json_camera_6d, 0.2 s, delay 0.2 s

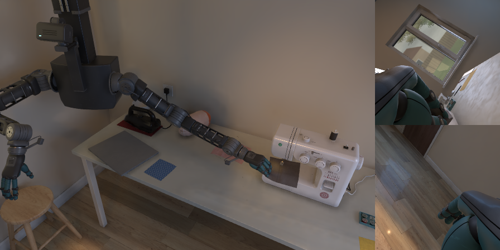R -675 251 1084, 0 84 54, -9 54 -84, 96, tips 15 -12 123, 21 106 124, 4 106 125, -13 107 122. L 393 242 1310, 68 71 19, -42 17 89, 0, tips 16 -41 125, 22 -51 126, 5 -49 126, -12 -47 122. Base. Camera 1735, 0 -84 -54
{"right": {"position": [-0.675, 0.251, 1.084], "rotation": [0.996, 0.052, -0.075, -0.091, 0.540, -0.837], "gripper": 0.096, "thumb": [0.015, -0.012, 0.123], "index": [0.021, 0.106, 0.124], "middle": [0.004, 0.106, 0.125], "ring": [-0.013, 0.107, 0.122]}, "left": {"position": [0.393, 0.242, 1.310], "rotation": [-0.600, 0.687, -0.411, -0.419, 0.168, 0.892], "gripper": 0.000, "thumb": [0.016, -0.041, 0.125], "index": [0.022, -0.051, 0.126], "middle": [0.005, -0.049, 0.126], "ring": [-0.012, -0.047, 0.122]}, "base": [0.000, 0.000, 0.000]}

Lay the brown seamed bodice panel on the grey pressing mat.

{"right": {"position": [-0.675, 0.251, 1.084], "rotation": [0.996, 0.052, -0.075, -0.091, 0.540, -0.837], "gripper": 0.096, "thumb": [0.015, -0.012, 0.123], "index": [0.021, 0.106, 0.124], "middle": [0.004, 0.106, 0.125], "ring": [-0.013, 0.107, 0.122]}, "left": {"position": [0.372, 0.230, 1.310], "rotation": [-0.589, 0.685, -0.430, -0.438, 0.177, 0.881], "gripper": 0.000, "thumb": [0.021, -0.083, 0.100], "index": [0.018, -0.025, 0.112], "middle": [0.005, -0.034, 0.118], "ring": [-0.012, -0.047, 0.122]}, "base": [0.000, 0.000, 0.000]}
